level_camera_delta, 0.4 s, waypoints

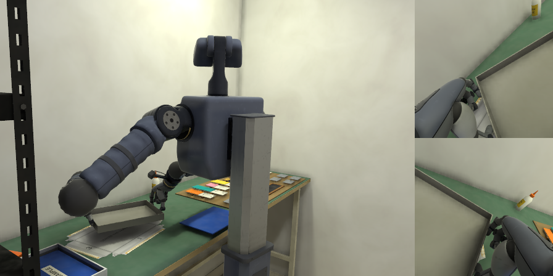R -207 521 1356, -13 99 -9, -55 0 84, 39, tips 14 9 116, 15 84 117, 6 43 75, -10 40 66, -22 39 60. L -437 518 1206, 14 99 9, 53 0 -85, 39, tips 14 -9 115, 15 -84 116, 6 -43 75, -10 -40 67, -22 -39 60. Base. Camera 583, 0 15 99, 100 -3 0

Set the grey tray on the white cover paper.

R487498503500488501501t503500500i501500499m500500500r500500501l500500500 L507500484500489500499t503500500i501501501m500500500r500500501l500500500 B500500500
